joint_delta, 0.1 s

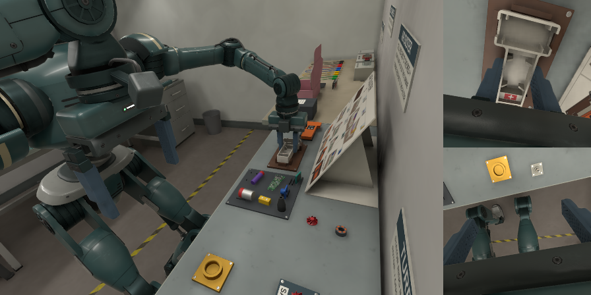R joints 108 45 -88 115 -72 98 -109, 385 -160 267, 0 0 -100, 0 -100 0, 110. L joints 80 65 -97 99 83 -75 125, 445 349 34, 0 0 -100, 100 0 0, 36. Torso joints 259. Base. Camera 633 -327 445, -49 73 -48, 87 47 -16

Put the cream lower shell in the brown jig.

L499498500497500501500495 B500500500
